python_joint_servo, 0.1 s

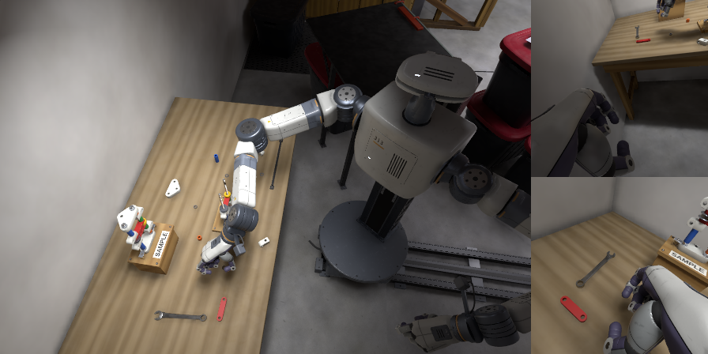R joints 76 32 -78 81 42 -69 96, 728 -146 100, 22 32 -92, 83 -56 0, 24, tips 17 20 106, 16 74 107, 7 44 74, -10 40 66, -22 39 60. L joints 67 95 -71 119 111 -47 -2, 430 338 139, -11 -33 -94, -92 39 -3, 16, tips 18 -26 107, 17 -68 108, 6 -44 74, -10 -40 66, -21 -39 59. Torso joints 608. Base. Camera 822 240 1157, -35 -43 -83, -74 67 -4
right.servo_j([1.333, 0.550, -1.359, 1.413, 0.727, -1.209, 1.668])
right.gripper.move(0.024)
right.move_thumb(0.017, 0.020, 0.106)
right.move_index(0.016, 0.074, 0.107)
right.move_middle(0.007, 0.044, 0.074)
right.move_ring(-0.010, 0.040, 0.066)
right.move_little(-0.022, 0.039, 0.060)
left.servo_j([1.166, 1.665, -1.239, 2.070, 1.946, -0.816, -0.037])
left.gripper.move(0.016)
left.move_thumb(0.018, -0.026, 0.107)
left.move_index(0.017, -0.068, 0.108)
left.move_middle(0.006, -0.044, 0.074)
left.move_ring(-0.010, -0.040, 0.066)
left.move_little(-0.021, -0.039, 0.059)
torso.move(0.608)
base.move(0.000, 0.000, 0.000)

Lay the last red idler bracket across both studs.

right.servo_j([1.316, 0.434, -1.370, 1.325, 0.631, -1.317, 1.848])
right.move_thumb(0.017, 0.020, 0.107)
right.move_index(0.016, 0.074, 0.108)
right.move_little(-0.021, 0.039, 0.060)
left.gripper.move(0.015)
left.move_thumb(0.018, -0.025, 0.107)
left.move_index(0.018, -0.068, 0.108)
left.move_middle(0.006, -0.044, 0.073)
